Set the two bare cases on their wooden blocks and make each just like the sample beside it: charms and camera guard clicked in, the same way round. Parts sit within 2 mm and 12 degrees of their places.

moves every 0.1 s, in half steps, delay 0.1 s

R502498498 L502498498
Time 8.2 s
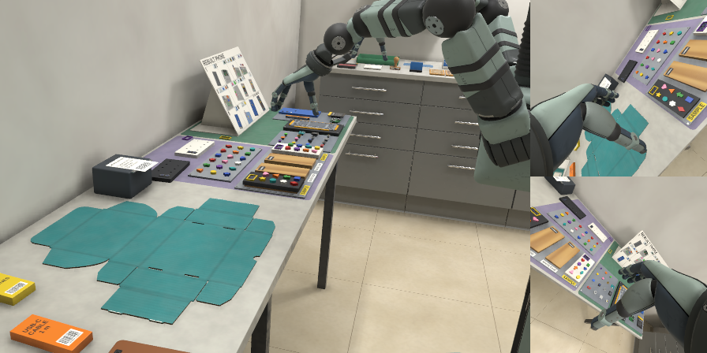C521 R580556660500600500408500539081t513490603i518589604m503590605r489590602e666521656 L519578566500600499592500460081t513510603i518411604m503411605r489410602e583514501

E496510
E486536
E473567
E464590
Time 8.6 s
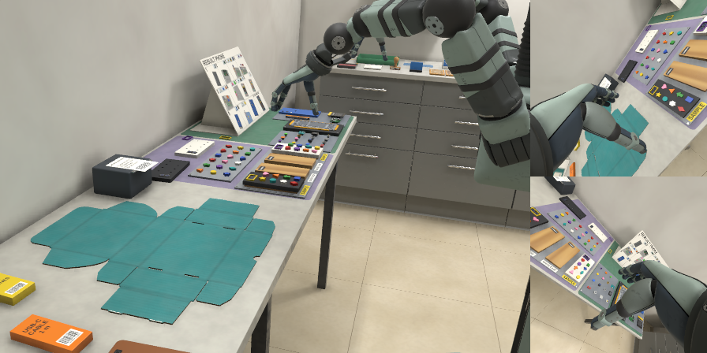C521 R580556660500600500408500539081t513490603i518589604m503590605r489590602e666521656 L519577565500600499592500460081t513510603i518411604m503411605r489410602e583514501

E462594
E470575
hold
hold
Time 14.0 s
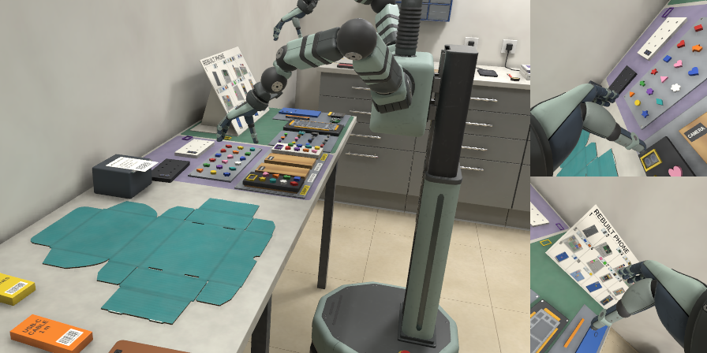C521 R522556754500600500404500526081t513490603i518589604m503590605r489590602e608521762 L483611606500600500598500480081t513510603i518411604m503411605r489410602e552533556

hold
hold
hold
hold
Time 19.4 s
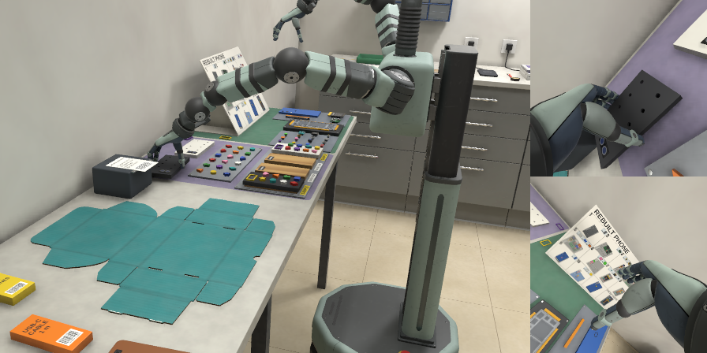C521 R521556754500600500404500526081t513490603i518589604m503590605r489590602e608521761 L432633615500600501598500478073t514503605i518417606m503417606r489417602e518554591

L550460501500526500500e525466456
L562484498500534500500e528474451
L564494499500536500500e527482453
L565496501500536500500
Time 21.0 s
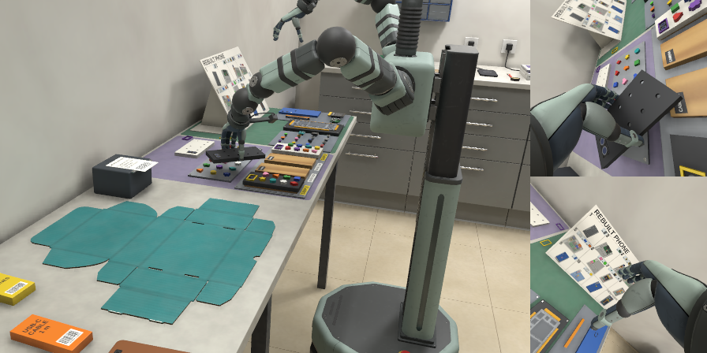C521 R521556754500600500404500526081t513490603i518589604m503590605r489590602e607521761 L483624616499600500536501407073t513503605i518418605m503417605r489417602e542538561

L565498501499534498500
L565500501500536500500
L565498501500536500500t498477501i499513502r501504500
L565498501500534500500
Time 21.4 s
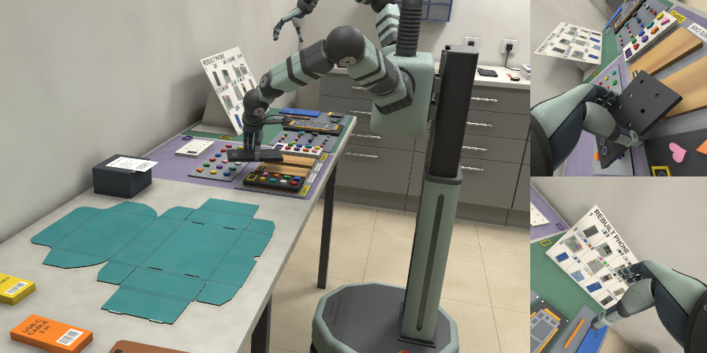C521 R521556753500600500404500526081t513490603i518589604m503590605r489590602e607521761 L497624616500600501509501400073t513503605i518418605m503417605r489417602e546537558

L564498499498534501500
L562504500498534501500
L556512501500530500500
L542522501500522500500
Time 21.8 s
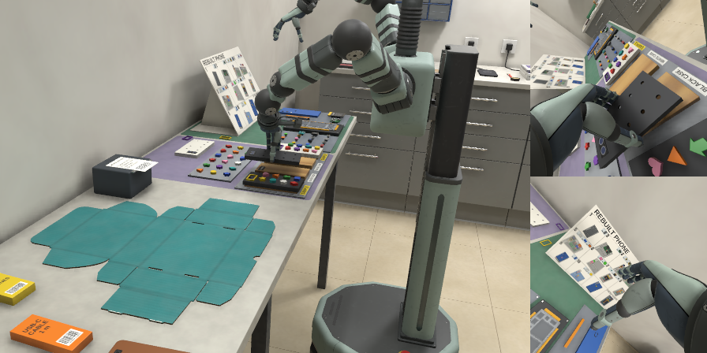C521 R521556754500600500404500526081t513490603i518589604m503590605r489590602e607521761 L512625616500600500480500402073t512503605i517418606m503417605r490417602e550533558

L518532499500510500500
L506528498
L502512499
Lt500478501r500505501
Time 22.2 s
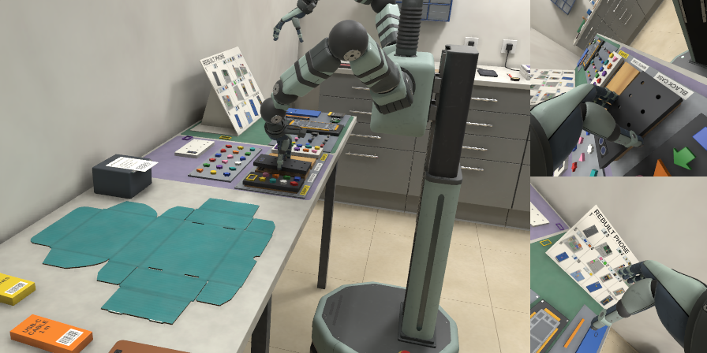C521 R521556754500600500404500526081t513490603i518589604m503590605r489590602e607521761 L516630616500600500473500404073t512503605i517418606m503417605r490417602e547535559

hold
hold
hold
hold
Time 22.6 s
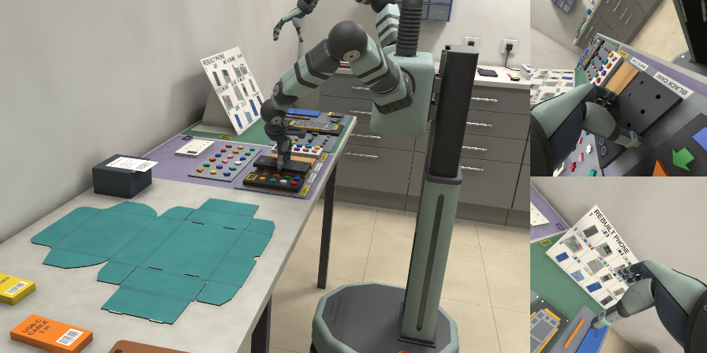C521 R521556754500600500404500526081t513490603i518589604m503590605r489590602e607521761 L516631616500600500473500404073t512503605i517418606m503417605r489417602e547535559

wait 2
L501500502
hold
L502498499
hold
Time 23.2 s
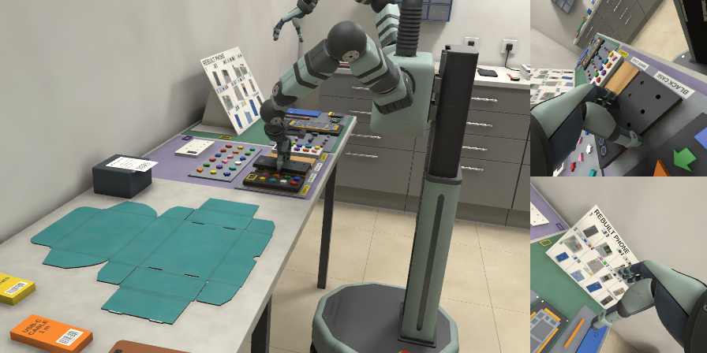C521 R521556754500600500404500526081t513490603i518589604m503590605r489590602e607521761 L516631616500600500473500404073t512503605i517418606m503417605r489417602e547535559

hold
L502508501499500496500
L505516503498500494500t501478501r500504501
L502518501
L500516500
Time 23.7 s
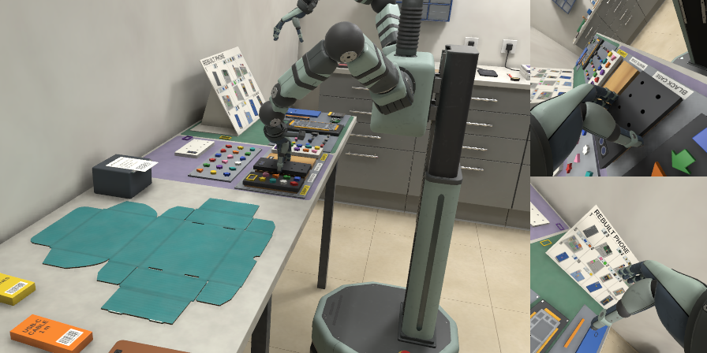C521 R521556754500600500404500526081t513490603i518589604m503590605r489590602e607521761 L516633616502600500473500404073t512503605i517418606m503417605r489417602e545536560

L502510499
hold
hold
hold
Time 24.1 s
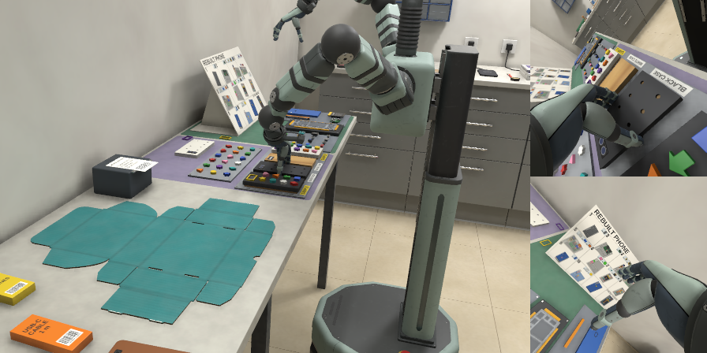C521 R521556754500600500404500526081t513490603i518589604m503590605r489590602e607521761 L516635616502600500473500404073t513503605i517418606m503417605r489417603e543537560

hold
Lt500489501i500506501m500503500r500501500
Lt499500500i500501500m500500501r500500501
L502498499t500501500i500499500m500499500r500499500
hold
Lt500500501i500499500m500499499r500499500
Lt500501500i500499500m500499500r500498500
Lt500503499i500496499m500495500r500495500
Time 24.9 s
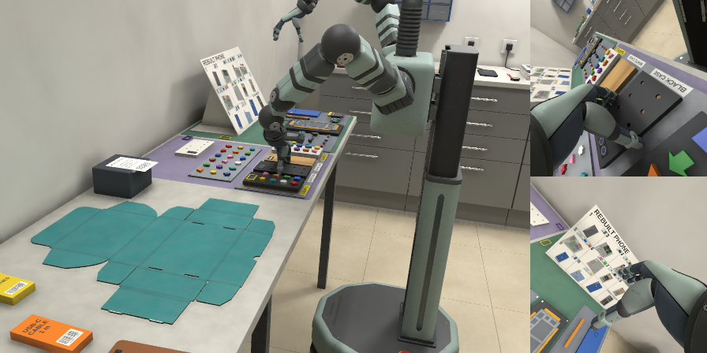C521 R521556754500600500404500526081t513490603i518589604m503590605r489590602e607521761 L516635616502600499473500404078t512506604i517416605m503416605r489416603e544537560

Lt500504499i500496499m500495500
Lm500496500r500496500
hold
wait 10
L502492499
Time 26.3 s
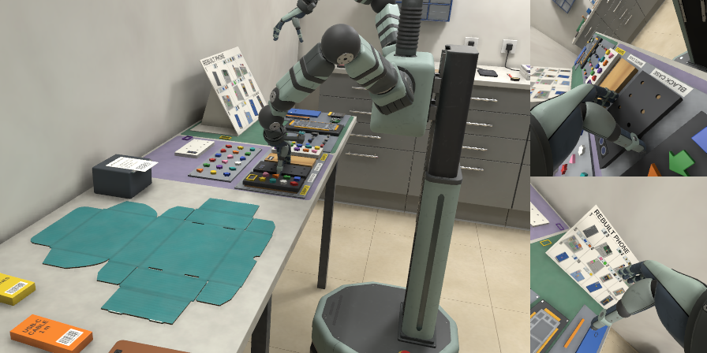C521 R521556754500600500404500526081t513490603i518589604m503590605r489590602e607521761 L516635616502600500473500404081t512510603i517411604m503410605r489410603e544537560

L502480499
L499462502500498500500e517488495
L490442509498492501500e523482494
L475446521500482500500r500500499
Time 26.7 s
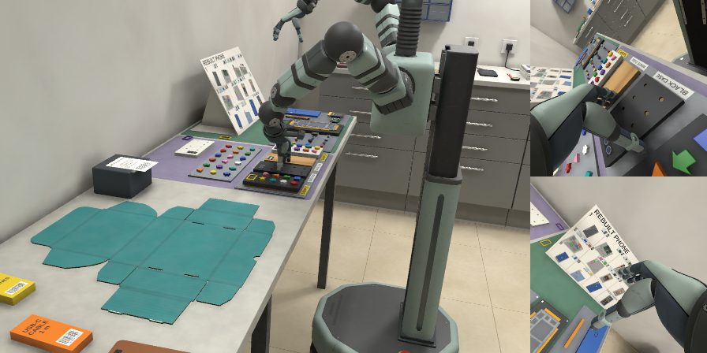C521 R521556754500600500404500526081t513490603i518589604m503590605r489590602e607521761 L515629617502600499474500403081t512510603i517411604m503410605r489410603e548534559

L458472534500472500500
L445492540500466500500
L441498543500464500500
L442498545500462500500
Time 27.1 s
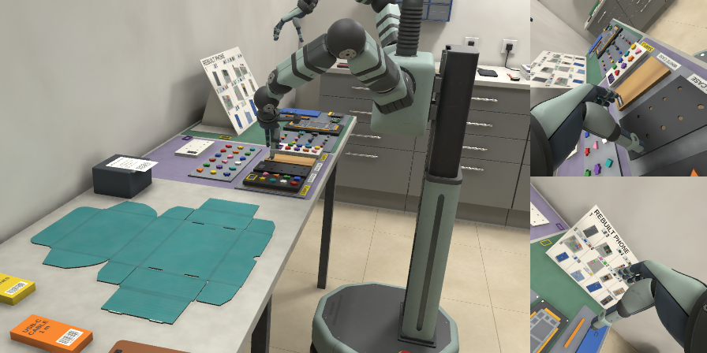C521 R521556754500600500404500526081t513490603i518589604m503590605r489590602e607521761 L505623624503600500496500400081t512511603i517411604m503410605r489410602e543534563

L446498544501462502500
L445498542501464502500
L445498542501464502500
L443500543501464502500
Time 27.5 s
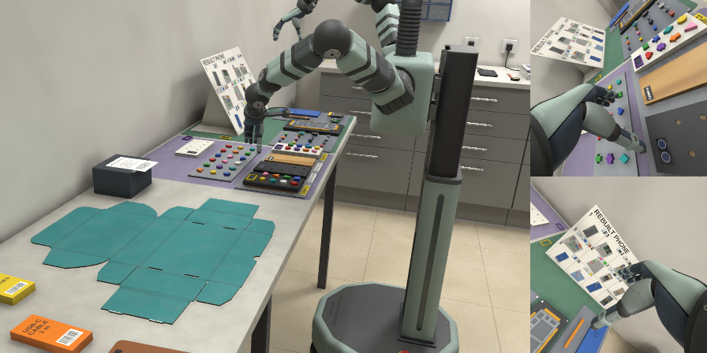C521 R521556754500600500404500526081t513490603i518589604m503590605r489590602e607521761 L494623633503600500521499402081t512511603i517411604m503410605r489410602e538535568

L443500543501464502500
L445498542498464501500
L445498542498462501500
L445498542501462502500
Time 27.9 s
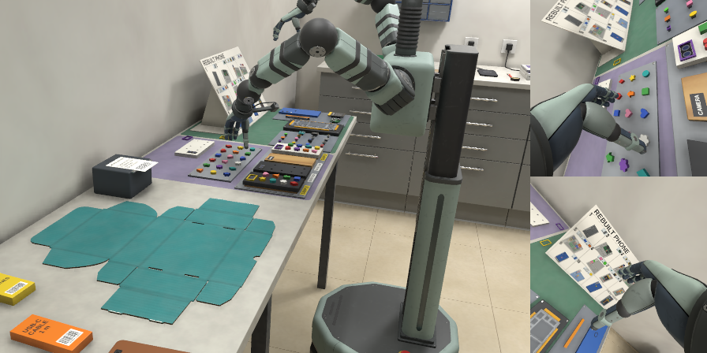C521 R521556754500600500404500526081t513490603i518589604m503590605r489590602e607521761 L481623642502600500547499412081t512511603i517411604m503410605r489410602e531535578

L445498542501464502500
L445498542501464502500e473514559
L443500543501462502500e474518563
L445500542500464500500e475518569
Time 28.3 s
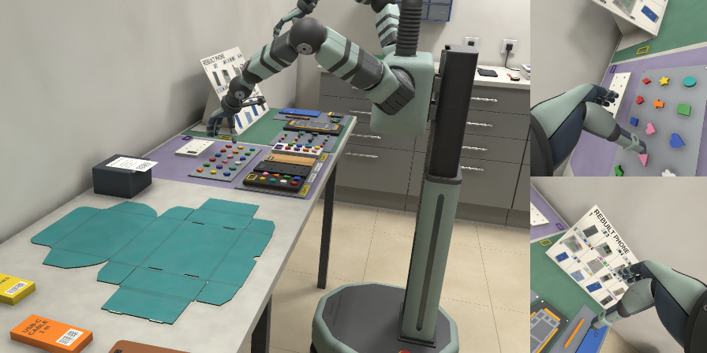C521 R521556754500600500404500526081t513490603i518589604m503590605r489590602e607521761 L466623653501600500572499431081t512511603i517411604m503410605r489410602e524537594

L445498542498464501500e479520574
L445498540499464502500e482524578
L445500540501464502500
L448504539500466500500
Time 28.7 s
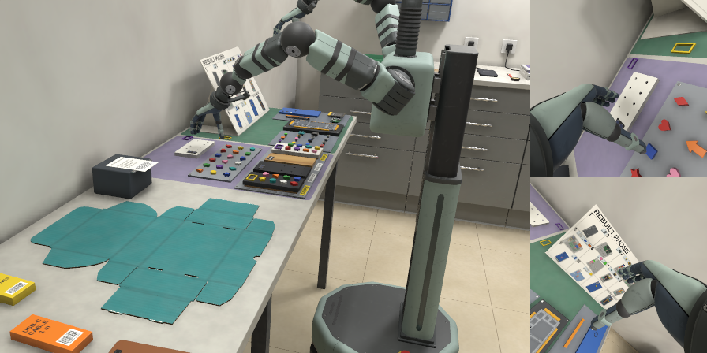C521 R521556754500600500404500526081t513490603i518589604m503590605r489590602e607521761 L455623661501600500587499451081t512511603i517411604m503410605r489410602e521541606

L453514534500470500500
L466524526501478502500
L486534510501488502500
L498528499
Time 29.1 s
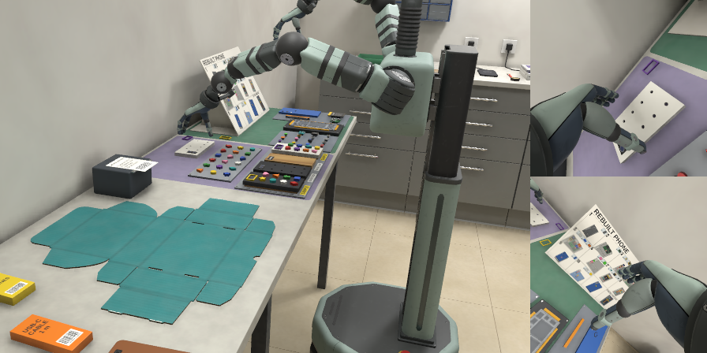C521 R521556754500600500404500526081t513490603i518589604m503590605r489590602e608521761 L445627670501600500596499471081t512511603i517411604m503410605r489410602e519549622

L503512495
hold
L501498498
hold
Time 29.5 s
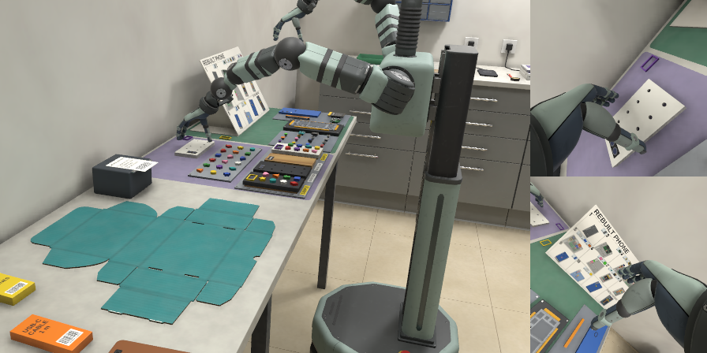C521 R521556754500600500404500526081t513490603i518589604m503590605r489590602e608521761 L444630670500600500596500473081t512511603i517411604m503410605r489410602e519552623

hold
hold
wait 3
L503498495
hold
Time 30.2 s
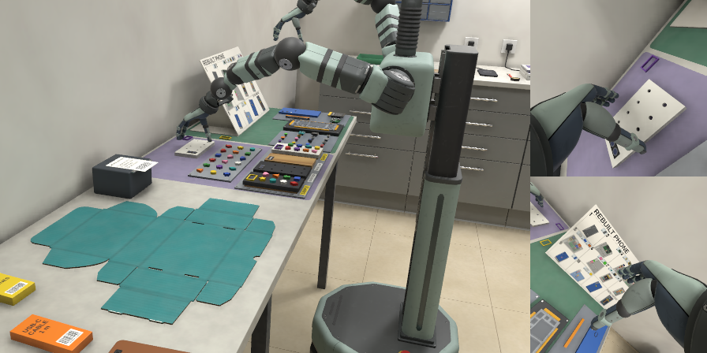C521 R521556754500600500404500526081t513490603i518589604m503590605r489590602e608521761 L444631670500600500596500473081t512511603i517411604m503410605r489410602e519552623

hold
hold
L503510495
L502520493
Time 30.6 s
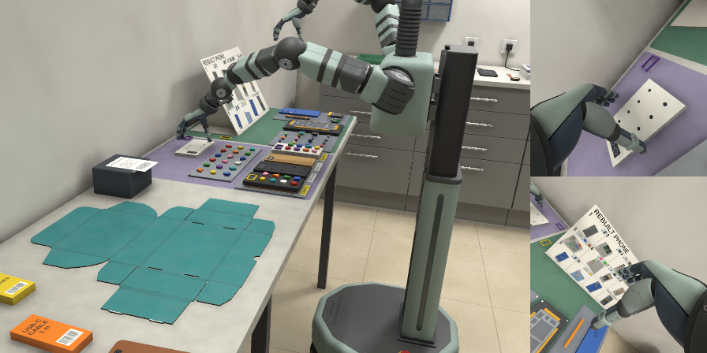C521 R521556754500600500404500526081t513490603i518589604m503590605r489590602e608521761 L444631669500600500596500473081t512511603i517411604m503410605r489410602e519552623

L502524493
L503522495
L503520497
L502516499
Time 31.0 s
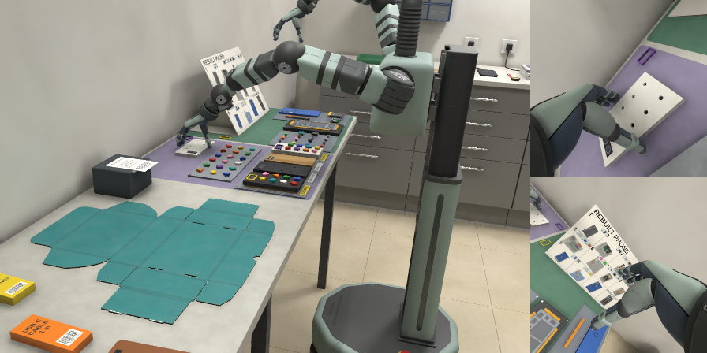C521 R521556754500600500404500526081t513490603i518589604m503590605r489590602e608521761 L444637669500600500596500473081t512511603i517411604m503410605r489410602e518555622

L502508499
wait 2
Lt500498500i500504501m500502500r500503500
Lt500495501i500508501m500505500r500506500
Lt500494501m500505500r500506500
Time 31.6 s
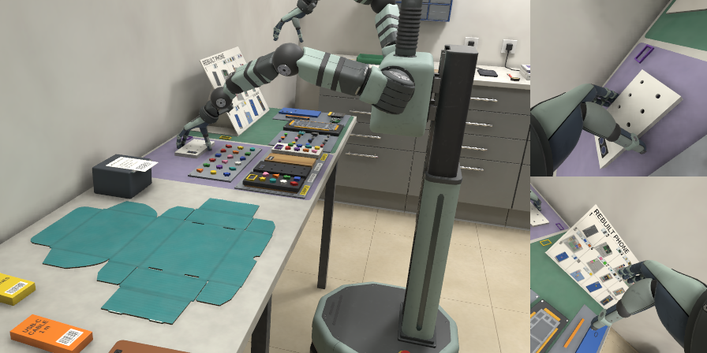C521 R521556754500600500404500526081t513490603i518589604m503590605r489590602e608521761 L444638669500600500596500473081t512510603i517412605m503411605r489411602e517556623

Lt500494501m500505500r500506500
Lt500496501i500501500m500501500r500505500
Lt500489502i500506501m500502500r500505500
Lt500481502i500511502m500504501
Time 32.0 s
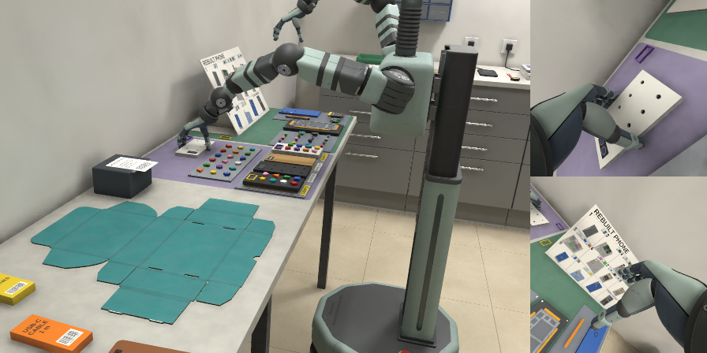C521 R521556754500600500404500526081t513490603i518589604m503590605r489590602e608521761 L444638669500600500596500473076t513506604i517418605m503416605r489418602e517556623

Lt500475502i500514502m500505501r501505501
L501496498t500476501
L501484498t500476501i500515501m500505500
L503466497498502501500
L513442494498506501500
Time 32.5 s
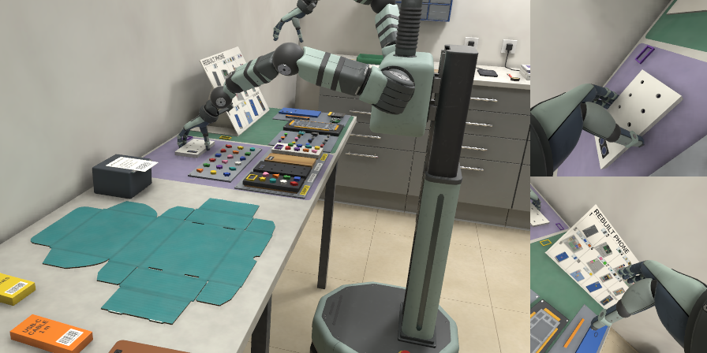C521 R521556754500600500404500526081t513490603i518589604m503590605r489590602e608521761 L444637669500600500596500473073t513503605i518418606m503417606r489418602e518555623

L523428492501512502500r500504501
R503498497 L541448484500522500500
L558476476500532500500
L563492474502536499500
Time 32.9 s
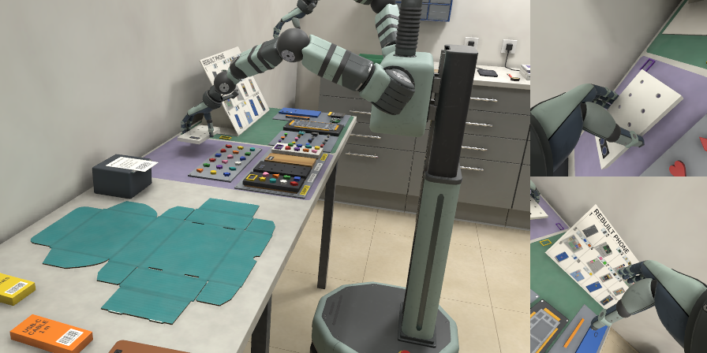C521 R521556754500600500404500526081t513490603i518589604m503590605r489590602e608521761 L449625667500600499593500463073t513504605i518419605m503418606r489418602e520544616

L564496476502536499500e509480433
L564498476500536500500
L566498476500536500500
L566498476500536500500
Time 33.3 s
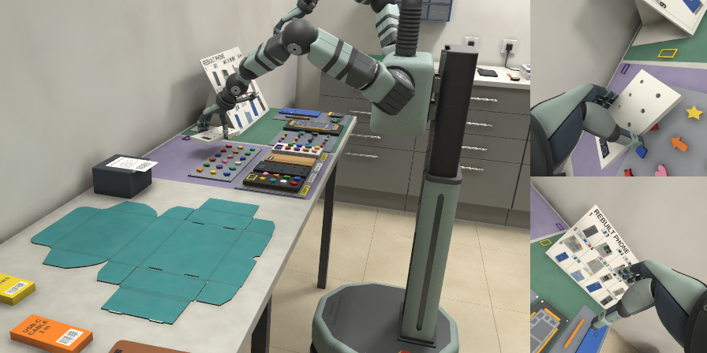C521 R521556754500600500404500526081t513490603i518589604m503590605r489590602e607521761 L463624662500600500580500439073t513504605i518419605m503418606r489418602e523538601

L563498474500536500500
L563498474500538500500
L566500476500538500500
L566500476499536498500
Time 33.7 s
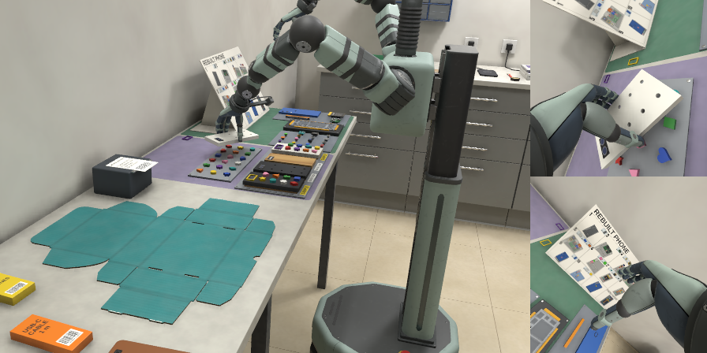C521 R521556754500600500404500526081t513490603i518589604m503590605r489590602e607521761 L477624657499600500559500420073t513504605i518419605m503418606r489418602e527535590

L564498476499536498500
L564498476500536500500
L564498476500536500500e517500462
L566498476500536500500
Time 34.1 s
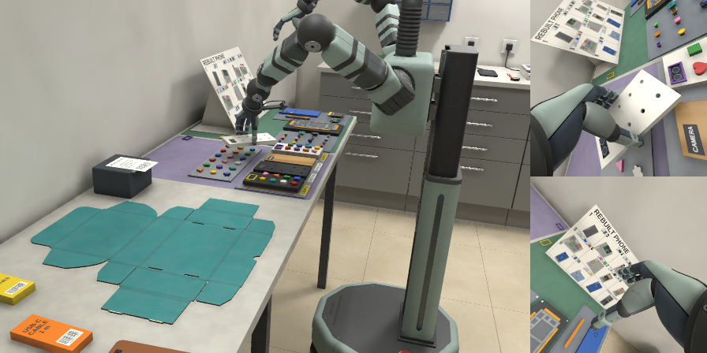C521 R521556754500600500404500526081t513490603i518589604m503590605r489590602e607521761 L493624651500600500531500405073t513504605i518419605m503418606r489418602e532533579

L563500474500536500500t499477500m501505500r500503500
L564498476500536500500
L564498476500536500500
L566500476500536500500
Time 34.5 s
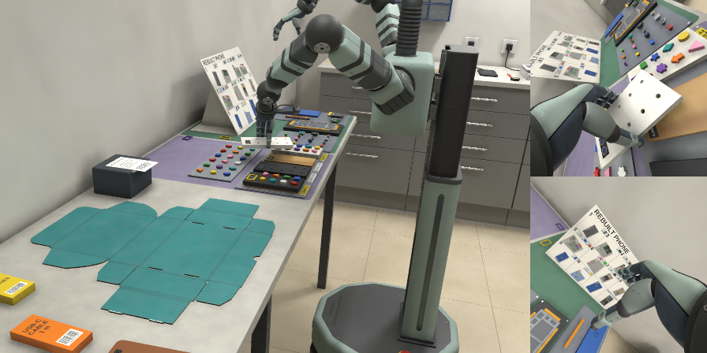C521 R521556754500600500404500526081t513490603i518589604m503590605r489590602e607521762 L505624646499600500508500400073t512504604i518419605m504418606r489418602e536533574

L564502476498536501500
L560508477498534501500t500479501i499513501m500504500r501504501
L551516482499528498500t500481501i499512501
L530528490499516498500t500482501m500503500
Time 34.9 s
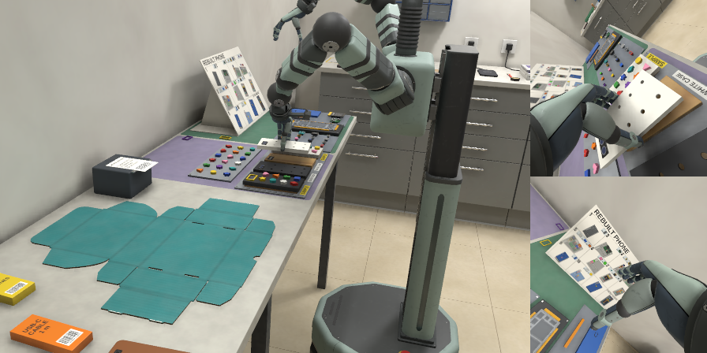C521 R521556754500600500404500526081t513490603i518589604m503590605r489590602e607521762 L519625641499600500480500402073t512504604i518419605m504418606r489418602e539531570

L512534497500506500500r500503500
L504522499r500502500
Lt500482502i500511501
Lt500483502r500503500
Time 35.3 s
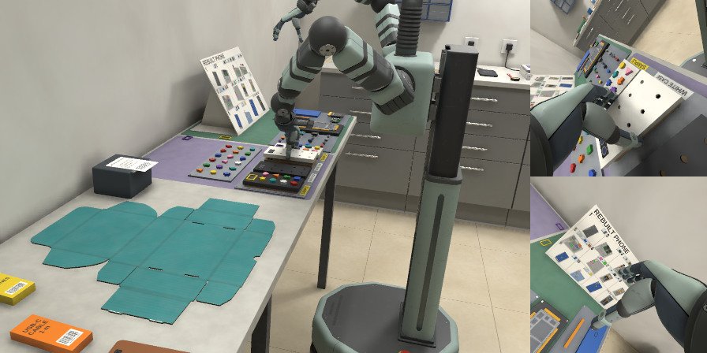C521 R521556754500600500404500526081t513490603i518589604m503590605r489590602e607521761 L523631640500600500473500404073t512504604i517419605m504417606r490418602e537534571

L502498499t501484502
Lt501481501i499512501
Lt501478501i499513501m500504500r500504501
Lt501477501
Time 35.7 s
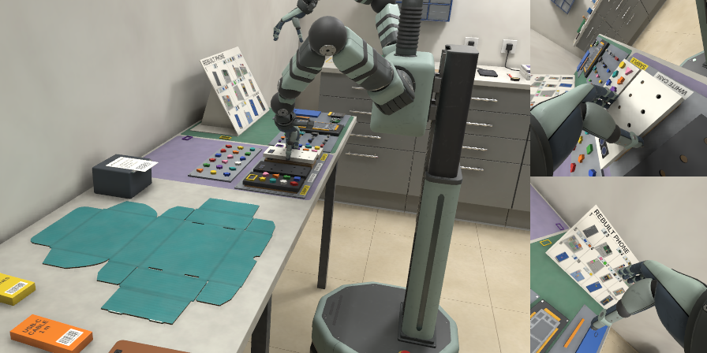C521 R521556754500600500404500526081t513490603i518589604m503590605r489590602e607521762 L523631640500600500473500404073t512504604i518419605m504418605r489418602e537534571

Lt501478501
Lt500480501r500503500
hold
hold
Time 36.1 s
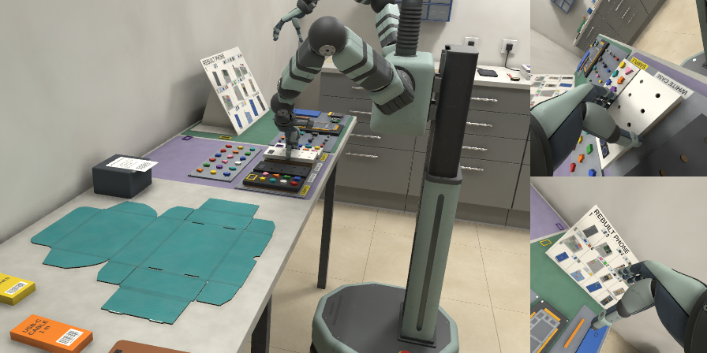C521 R521556754500600500404500526081t513490603i518589604m503590605r489590602e607521762 L523631640500600500473500404073t513504604i517419605m504418605r489418602e537534571

L502500501t500481501i500512501m500503500
hold
Lt500482501
hold
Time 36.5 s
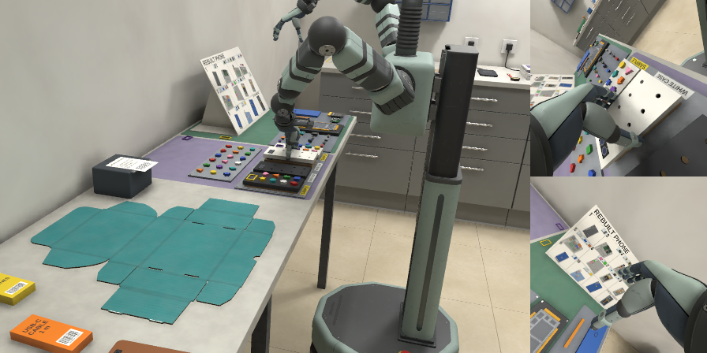C521 R521556754500600500404500526081t513490603i518589604m503590605r489590602e607521761 L523631640500600500473500404073t513504604i518419605m504418605r489418602e537534571

Lt500483501i500511501
L502504499
L500512500t500484501i500510501m500502500
L501518502500502500500t500485502
L501518502t499486502i500509501
L502512499t499487502i500508501
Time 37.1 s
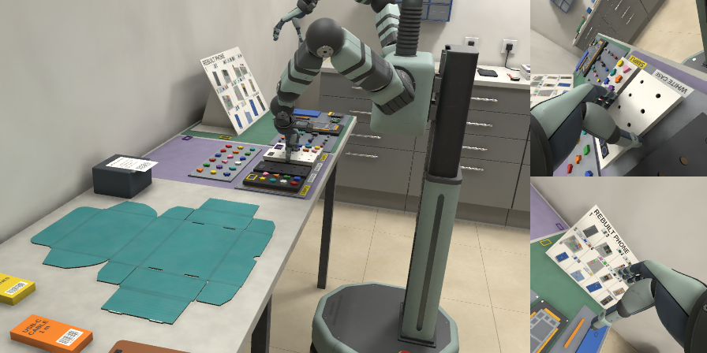C521 R521556754500600500404500526081t513490603i518589604m503590605r489590602e607521761 L523634640500600500472500404074t513504604i518419605m504417605r489418602e534536573

L501506498t499485501i500510501
Lt500481501i500512501m500503500
Lt500479501i500513501
Lt500481501r501504501
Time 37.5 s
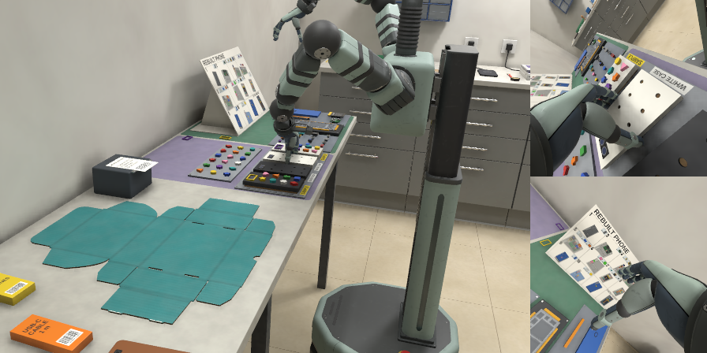C521 R521556754500600500404500526081t513490603i518589604m503590605r489590602e607521762 L523635640500600500472500404073t513504604i518419605m504417605r489418602e534536573

Lt500483501i500511501
Lt499484501i500510501r501503501
Lt499485501r500502500
Lt499487501i500509501m500502500
Lt500493501i500505501m500501500r500501500
L502498499t500499500i500501500m500501500r500500501
Lt500501500i500499500m500499500
Lr500499500
Lt500501500i500499500m500499500
Li500499500m500498500r500498500
Lt500504499i500495499m500495500r500495500
Lt500505499i500494499m500495500r500494500
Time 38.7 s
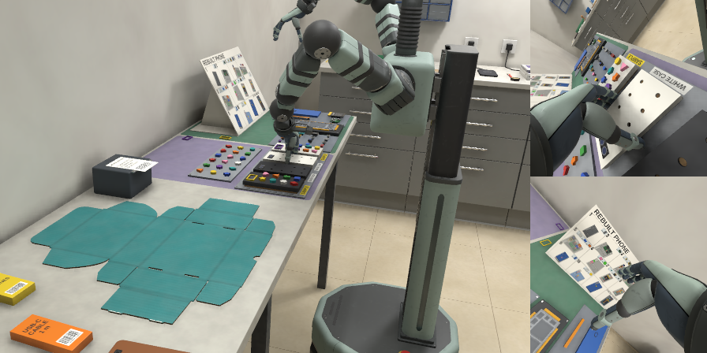C521 R521556754500600500404500526081t513490603i518589604m503590605r489590602e607521762 L523635640500600500472500404079t513507604i518416605m504415605r490415602e534536573

Li500496499
Lt500502500i500499500
hold
hold
Lt500499500
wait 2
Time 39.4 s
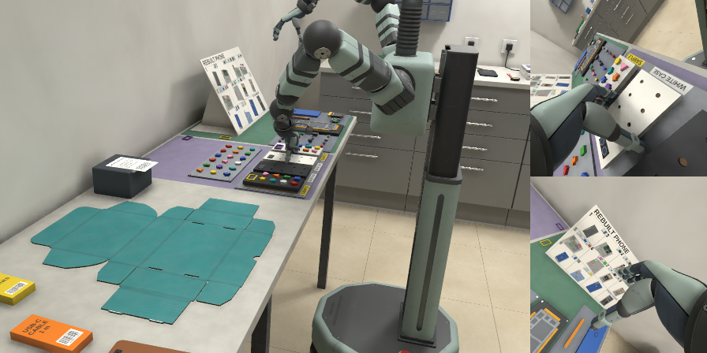C521 R521556754500600500404500526081t513490603i518589604m503590605r489590602e607521761 L523635640500600500472500404081t513511603i518411604m504411605r489410602e534536573

hold
hold
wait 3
L502492499
L502482499e510496491
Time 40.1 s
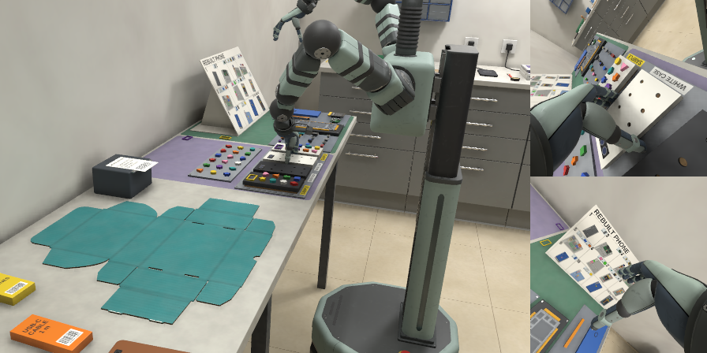C521 R521556754500600500404500526081t513490603i518589604m503590605r489590602e607521762 L523635640500600500472500404081t513510603i518411604m504411605r489410602e534536573

L504470499
L504460499
L502464499
L502482499
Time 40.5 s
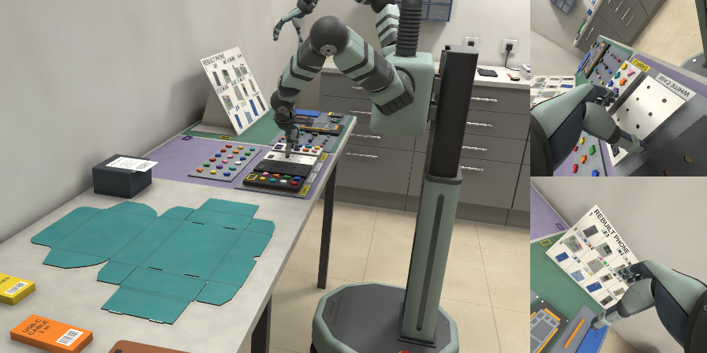C521 R521556754500600500404500526081t513490603i518589604m503590605r489590602e607521761 L523628640499600500472500404081t513510603i518411604m504411605r489410602e538533570

hold
hold
hold
hold
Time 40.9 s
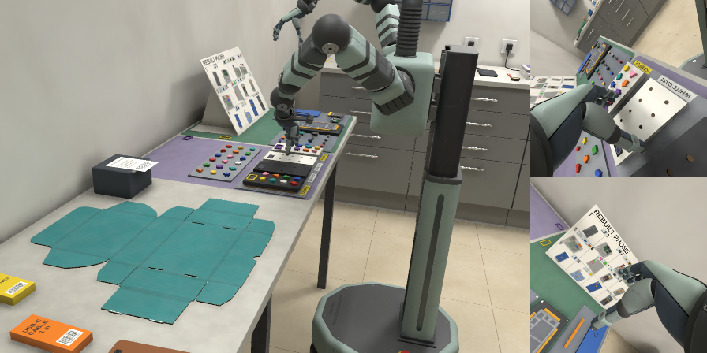C521 R521556754500600500404500526081t513490603i518589604m503590605r489590602e607521761 L523627640500600500472500404081t513510603i518411604m504411605r489410602e539532570

Li499500500m500501500
Li498500500m500516499r500507501
Li497500500m500538488r500534496
Li496500500m501547468r502554473
Lm502535463r502546458
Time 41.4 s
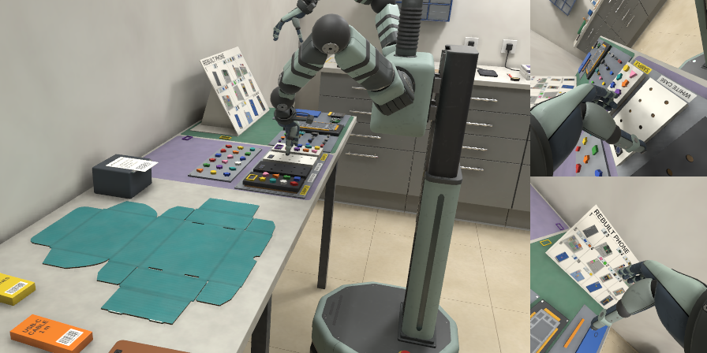C521 R521556754500600500404500526081t513490603i518589604m503590605r489590602e607521761 L523627640500600500472500404073t513510603i516411604m503439599r489432602e539532570

Lm501515473r502522459
Li499500500r501504477
Lm500502494r500501493
Lm500501496r500500497
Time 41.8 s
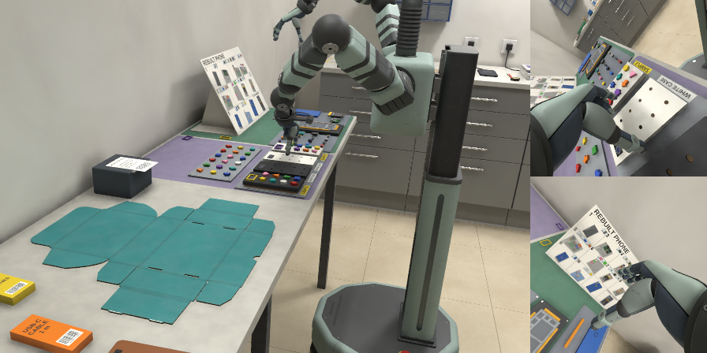C521 R521556754500600500404500526081t513490603i518589604m503590605r489590602e607521761 L523627640500600500472500404061t513510603i513411604m505463566r492467557e539532570

hold
hold
L496484507500494500500t500492501i500503501
L486472516500486500500t500489498i500506502
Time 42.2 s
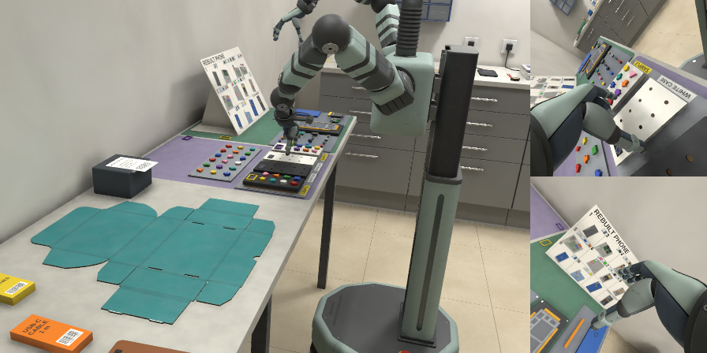C521 R521556754500600500404500526081t513490603i518589604m503590605r489590602e607521761 L523627641500600500473500404060t513510603i513411604m505464563r491467556e539532570

L474480532500478500500t500486492i500509498
L462494544500468500500t500488488i500510494
L456498550500464500500t500494492i500510489
L456498551500464500500t500497495i500509488
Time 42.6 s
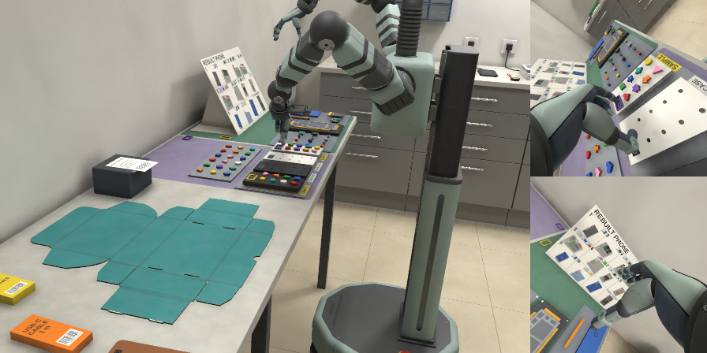C521 R521556754500600500404500526081t513490603i518589604m503590605r489590602e607521761 L514623650500600500495500400036t513493594i513425599m505464563r491467556e536531576

L458500551500464500500t500498497i500503494
L457498549501464502500t500498499i500499500
L457498549502464501500t500495499i500502501m500500499r500499499
L457498549502464499500t500499499i500501498r500499500
